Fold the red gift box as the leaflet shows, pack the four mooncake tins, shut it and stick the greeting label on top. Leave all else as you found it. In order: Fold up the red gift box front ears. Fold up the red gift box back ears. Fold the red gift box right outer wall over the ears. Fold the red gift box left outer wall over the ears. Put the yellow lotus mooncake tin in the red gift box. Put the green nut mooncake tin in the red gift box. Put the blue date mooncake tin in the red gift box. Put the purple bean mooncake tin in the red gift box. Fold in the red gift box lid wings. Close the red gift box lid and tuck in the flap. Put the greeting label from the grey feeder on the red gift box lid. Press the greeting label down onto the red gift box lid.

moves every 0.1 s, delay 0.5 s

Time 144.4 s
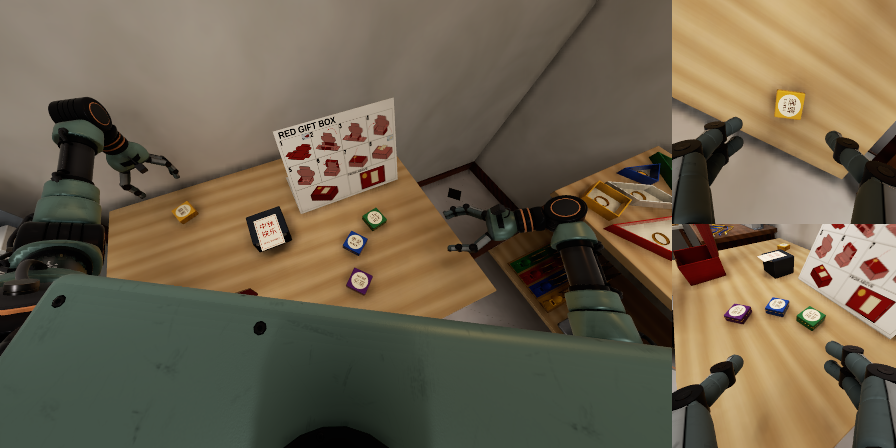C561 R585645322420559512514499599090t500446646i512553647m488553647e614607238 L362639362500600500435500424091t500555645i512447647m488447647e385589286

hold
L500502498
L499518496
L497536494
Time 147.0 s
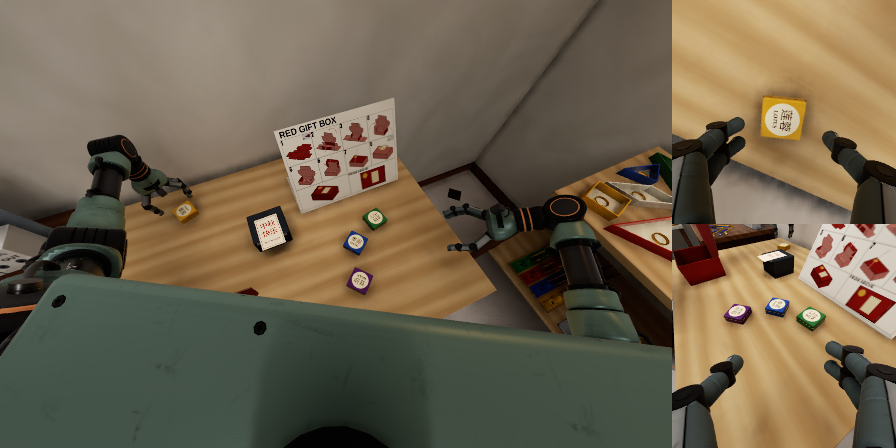C561 R585645322420559512514499599090t500446646i512553647m488553647e614607238 L360666359500600500433500426081t500549645i512451647m488451647e392595288

Lt500496500i500505500m500505500
Lt500497500i500505500m500505500
L500499498t500495500i500505500m500505500
Lt500495500i500505500m500505500
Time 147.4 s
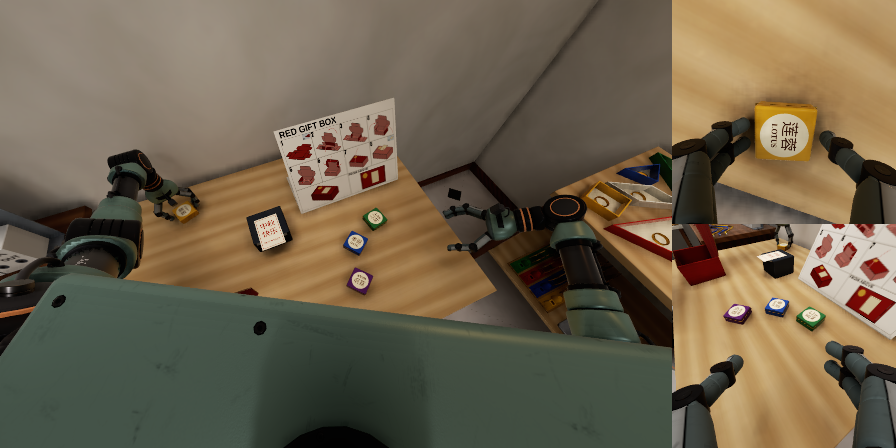C561 R585645322420559512514499599090t500446646i512553647m488553647e614607238 L360677359500600500430500428074t500548645i512456647m488456647e396595293

Lt500499500i500501500m500501500
Lt500493499i500505499m500505499
Lt500487499i500509499m500509499
Lt500483498i500512498m500512498
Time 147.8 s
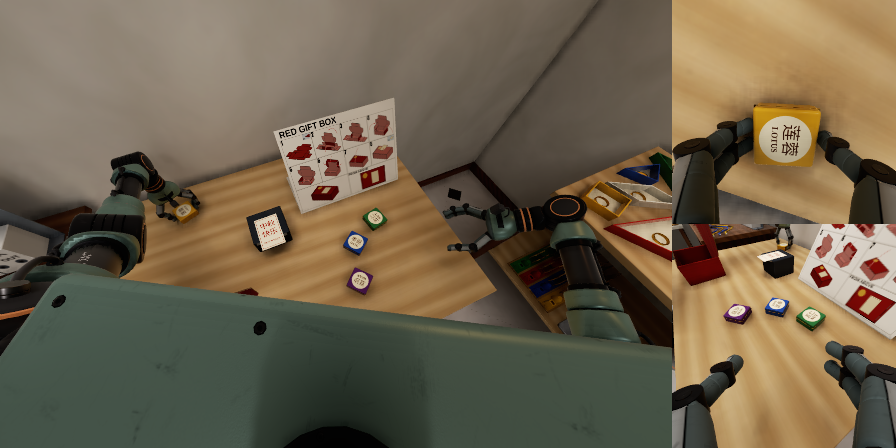C561 R585645322420559512514499599090t500446646i512553647m488553647e614607238 L360678360500600500430500428066t500544645i512461647m488461647e396595293

hold
L501499499t500483498i500514498m500514498
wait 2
L500480499
L501460499
L503451497
L508451494501501500500
L516449491502503500500
L524448488502505500500
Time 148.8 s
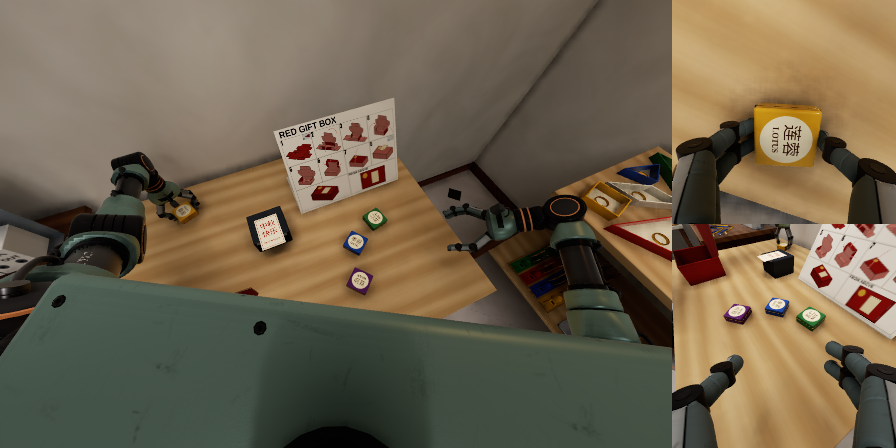C561 R585645322420559512514499599090t500446646i512553647m488553647e614607238 L360677359500600500430500428061t500541646i512464647m488463646e395595291

L529449486502506500500
L532447485502506499500
L533448484502506499500
L533447484502506499500
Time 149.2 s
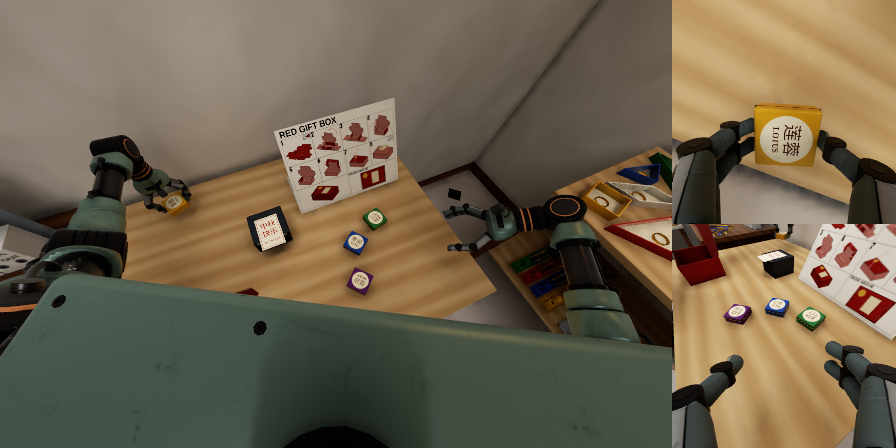C561 R585645322420559512514499599090t500446646i512553647m488553647e614607238 L363657358499600501429500429061t500541646i512464647m488464646e386594280

L532448484502506499500
L532447484502506500500
L533447484503506500500
L532448484503506499500
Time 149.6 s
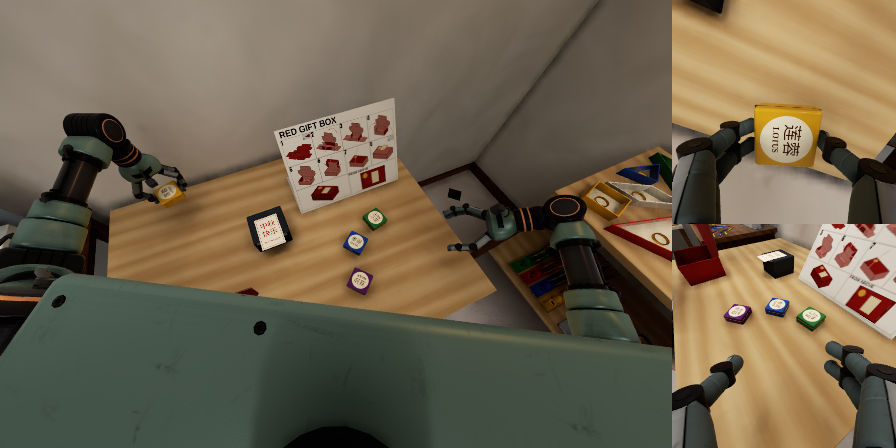C561 R585645322420559512514499599090t500446646i512553647m488553647e614607238 L373638353499600504424502435061t500541646i512464647m488464646e378588272

L533446484503506499500
L530450485502505499500
L518467491502503499500
L506488497
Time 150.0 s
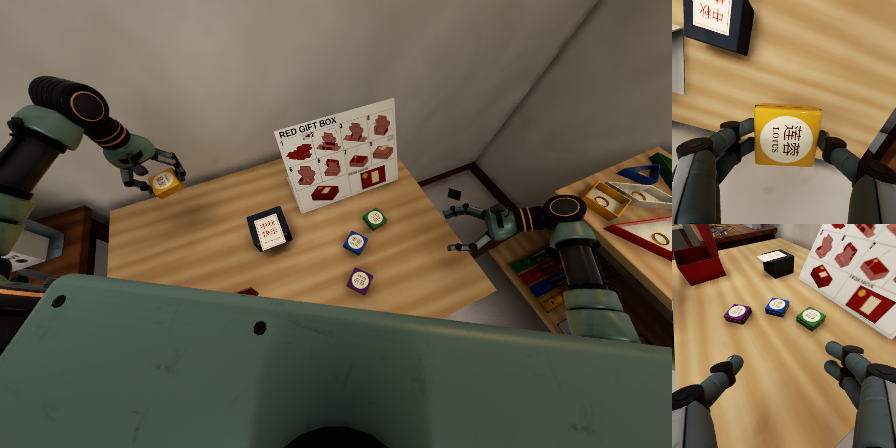C561 R585645323420559512514499599090t500446646i512553647m488553647e614607238 L387616347499600507419503442061t500541646i512464647m488464646e368571267

hold
hold
hold
hold
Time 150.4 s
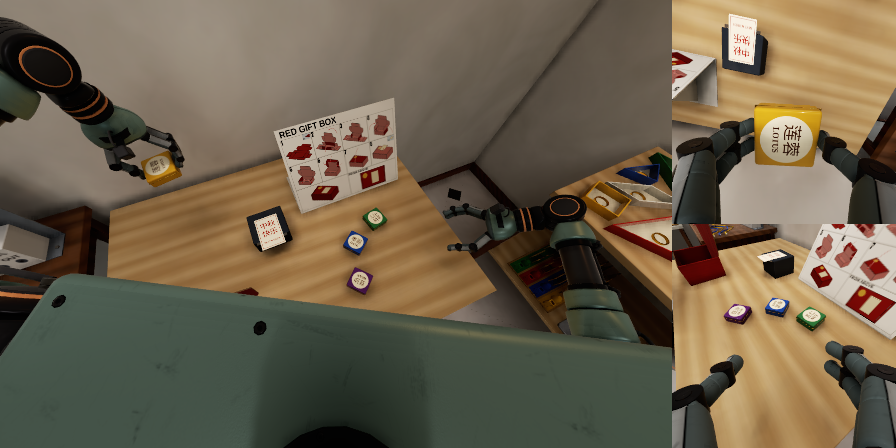C561 R585645323420559512514499599090t500446646i512553647m488553647e613607238 L402593340500599511414505450061t500541646i512464647m488464646e365558267

hold
L500499498
hold
hold
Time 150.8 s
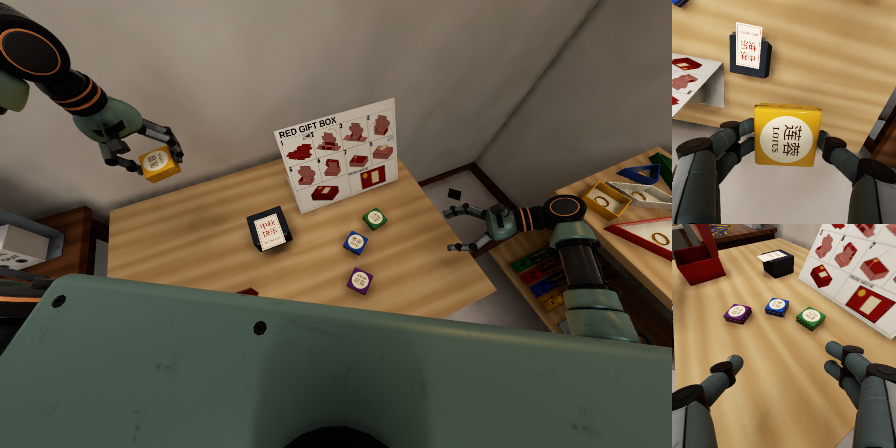C561 R585645323420559512514499599090t500446646i512553647m488553647e614607238 L403592340500599511414506450061t500541646i512464647m488464646e365557267

hold
B499495503
B497488509
B494478515
L503497496 B491469521
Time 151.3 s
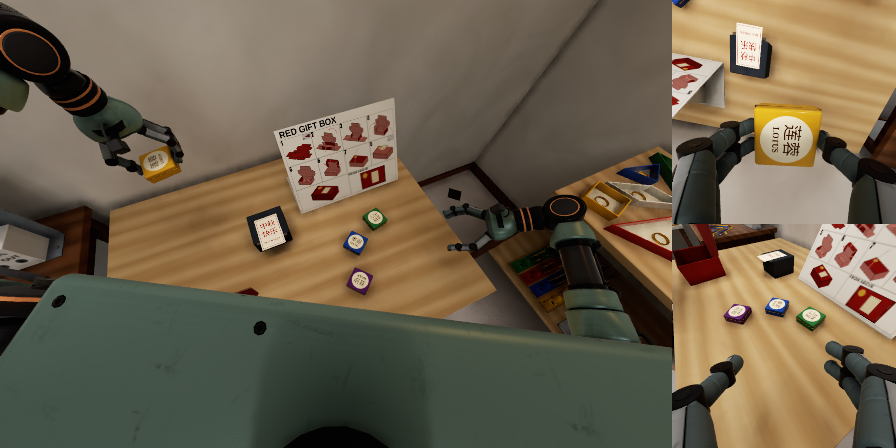C561 R585645323420559512514499599090t500446646i512553647m488553647e614607238 L403592340500599511414506450061t500541646i512464647m488464646e365557267

B490461526
B488454532
B487447537
B485442541
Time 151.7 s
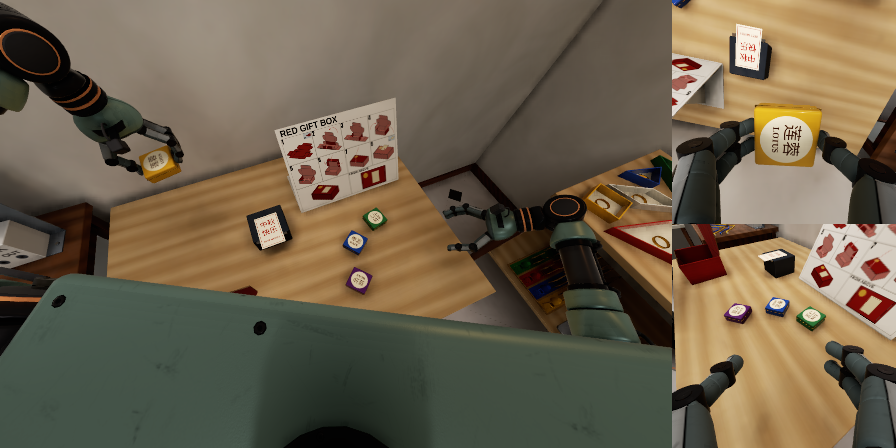C562 R585645322420559512514499599090t500446646i512553647m488553647e614607237 L403593340501599511414506450061t500541646i512464647m488464646e365557267

B485438543
B484434546
B484433547
B484432547
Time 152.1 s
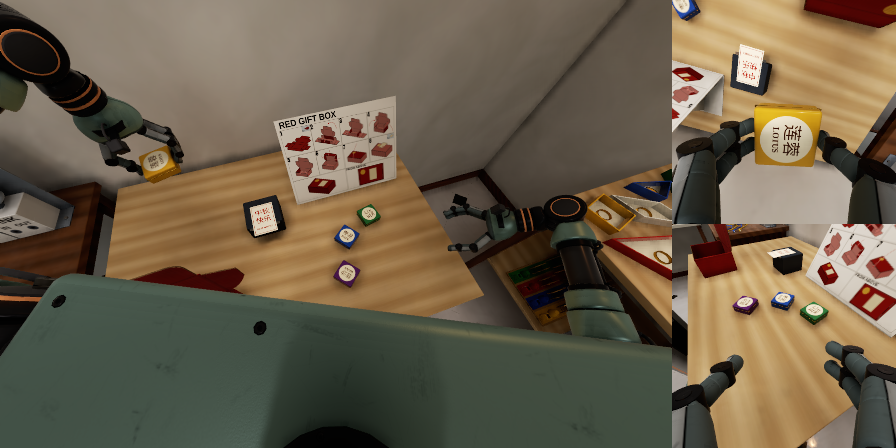C561 R585645322420559512514499599090t500446646i512553647m488553647e614607238 L403593340501599512414506450061t500541646i512464647m488464646e365555266

B484431548
B484432547
B484436544
B485441541
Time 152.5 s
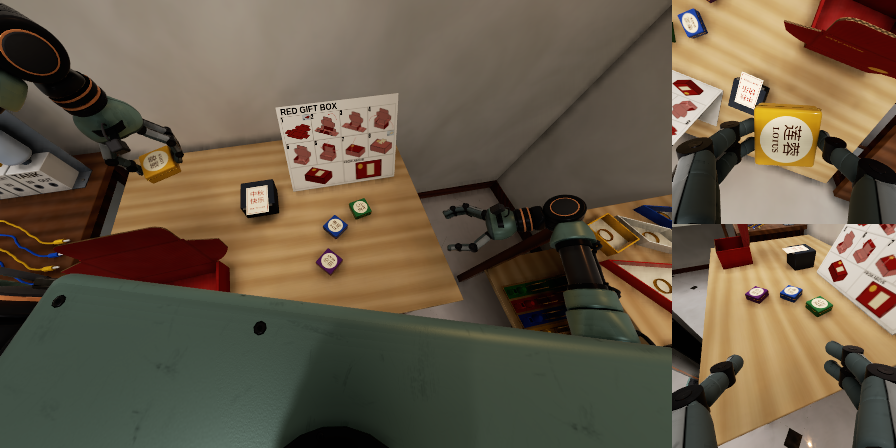C561 R585645323420559512514499599090t500446646i512553647m488553647e611607238 L403592340500599512414506450061t500541646i512464647m488464646e362555270

B487446538
B488451534
B490458529
B491467524
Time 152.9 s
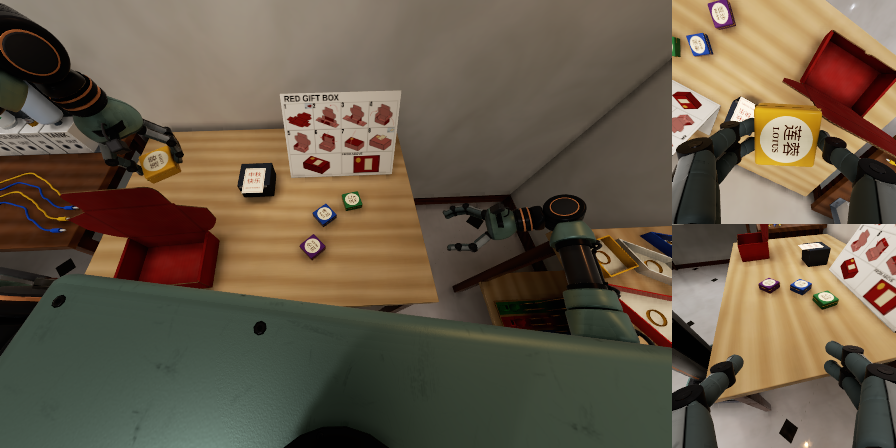C561 R585646323420559512514499599090t500446646i512553647m488553647e613607239 L402592340500599512414506450061t500541646i512464647m488464646e364555267

B493476518
B495485511
B498493505
hold
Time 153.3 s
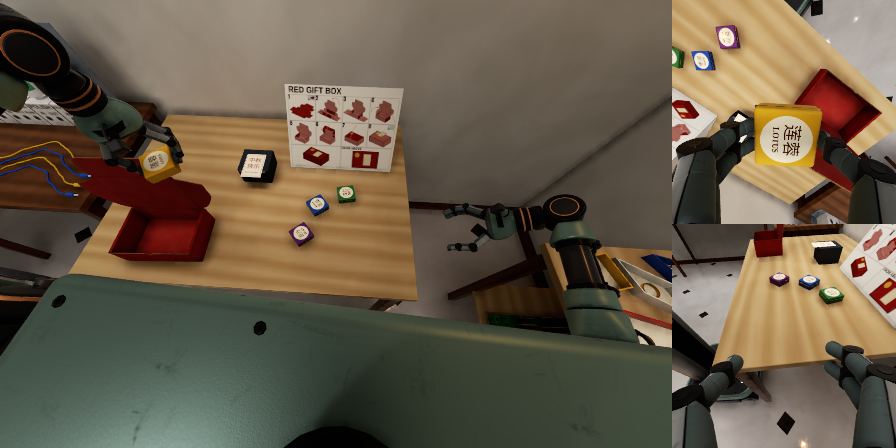C561 R585646323420559512514499599090t500446646i512553647m488553647e613607239 L402592340500599512414506450061t500541646i512464647m488464646e364556267

hold
hold
hold
hold
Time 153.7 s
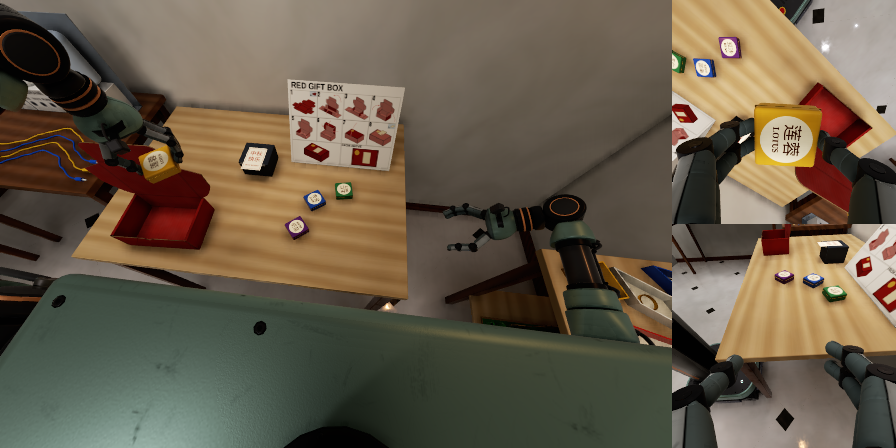C561 R584646323420559512514499599090t500446646i512553647m488553647e612607239 L402592340500599512414506450061t500541646i512464647m488464646e363555267

hold
hold
hold
L488518508500507499500
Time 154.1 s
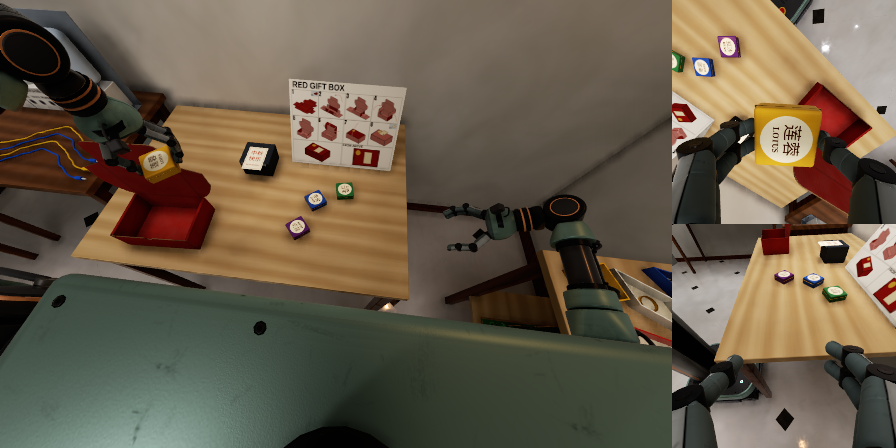C561 R585645322420559512514499599090t500446646i512553647m488553647e614607238 L403593340500599512414506450061t500541646i512464647m488464646e365555266

L476536516499513498500
L470546516499515499500
L469547512499515500500
L468546506499515501500
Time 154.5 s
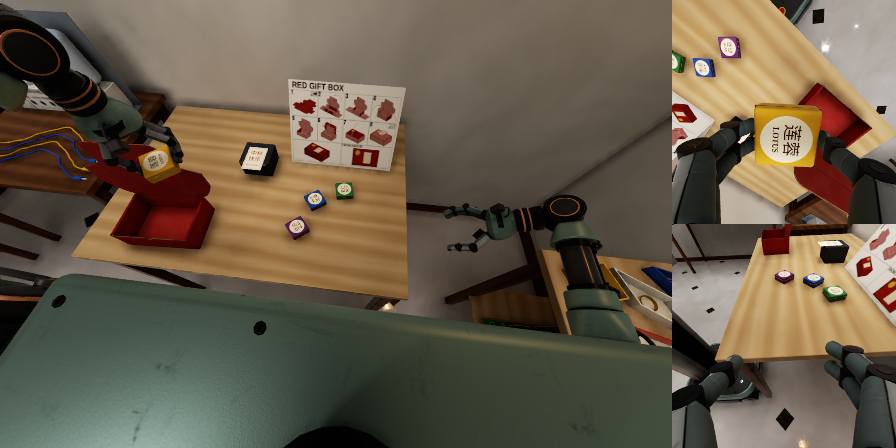C561 R585645323420559512514499599090t500446646i512553647m488553647e614607238 L403592340500599512414506450061t500541646i512464647m488464646e364555266

L468546502499514501500
L468545497499513502500
L468545493498512503500
L468544489498512503500
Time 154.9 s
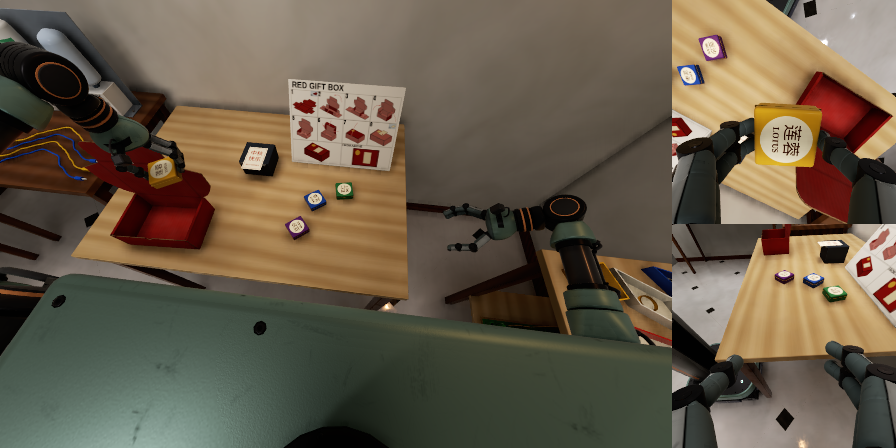C561 R585645322420559512514499599090t500446646i512553647m488553647e614607238 L391610346504599509405507469061t500541646i512464647m488464646e366563266

L468543486497512503500
L468542483497512503500
L472540483497511502500
L481536486498507502500
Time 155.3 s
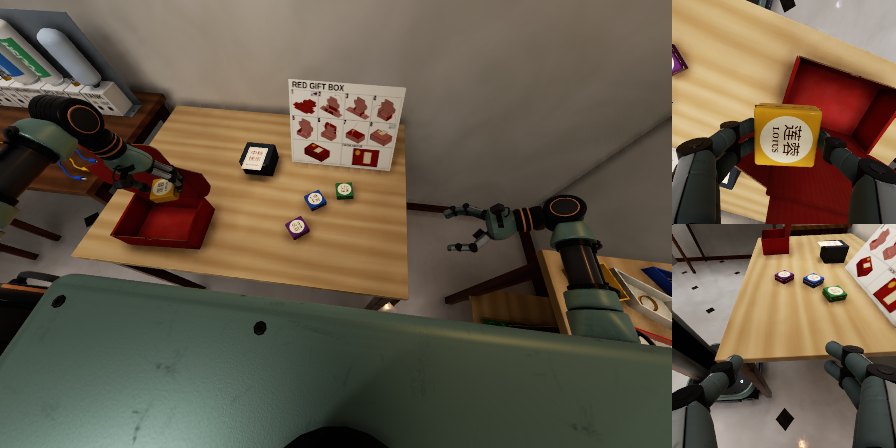C561 R585645323420559512514499599090t500446646i512553647m488553647e614607238 L377631346504600506401504488061t500541646i512464647m488464646e367571264

L491533492499504502500
L497530496
L500528499
L501528499
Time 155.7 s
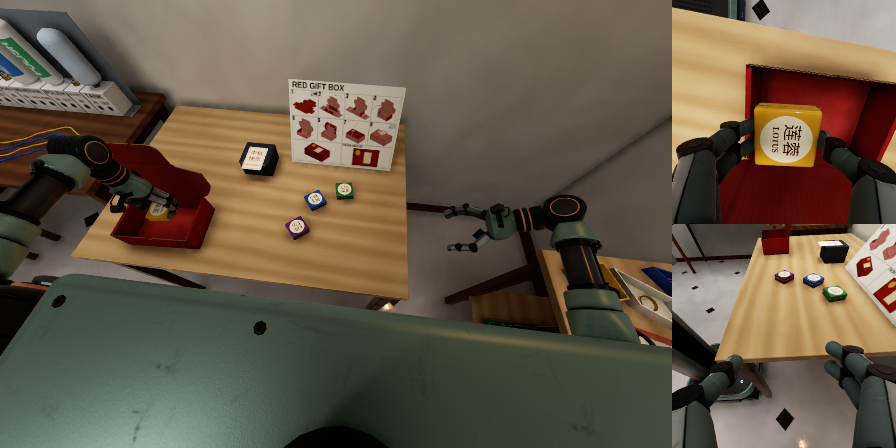C561 R585645322420559512514499599090t500446646i512553647m488553647e614607238 L365647341502600501400501503061t500541646i512464647m488464646e369577262

L501527500
L500528499
L500526499
L501515499
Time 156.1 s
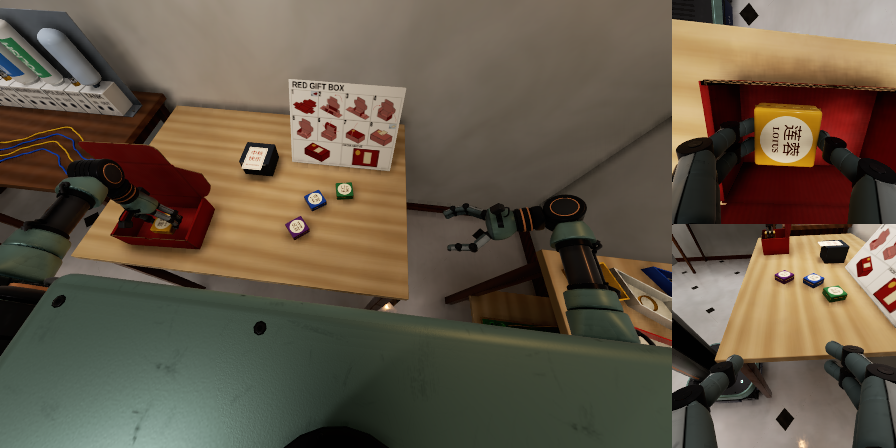C561 R585645323420559512514499599090t500446646i512553647m488553647e614607238 L361664338500600499400500508061t500541646i512464647m488464646e375589262

L501504499
hold
hold
Lt500487498i500510499m500510499
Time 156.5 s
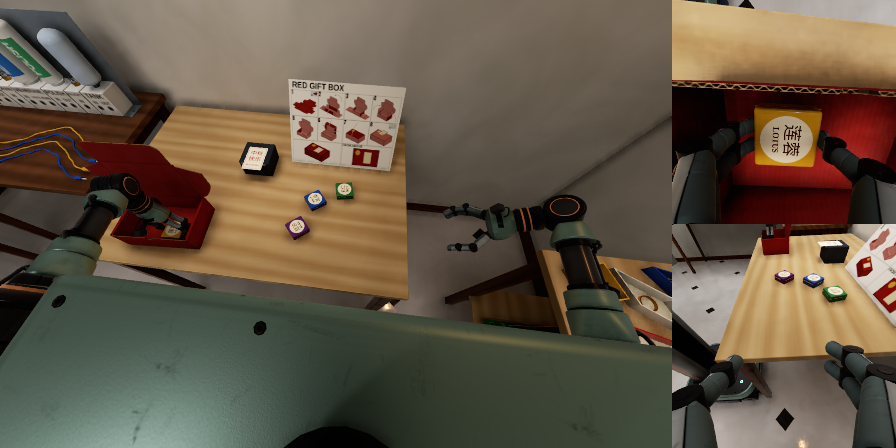C561 R585645323420559512514499599090t500446646i512553647m488553647e614607238 L361675338500600499400500508061t500541646i512464647m488464646e380595264

L500499499t500496500i500503500m500503500
L500495499t500501500i500499500m500499500
L500489499t500502500i500498500m500498500
L500474499t500503500i500497500m500497500
L500460499t500504500i500496500m500496500
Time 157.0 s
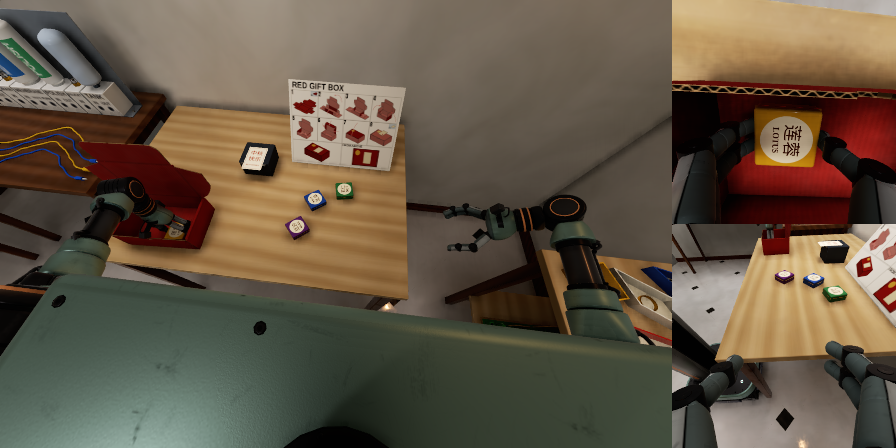C561 R585645323420559512514499599090t500446646i512553647m488553647e613607238 L361677339500600500400500508061t500542645i512464647m488464646e382598265

L502455499501499499500t500511500i500487500m500487500
L505458500500498499500i500486500m500486500
L517467504500493497500t500506500
L530479508501487495500
L544488512501480493500
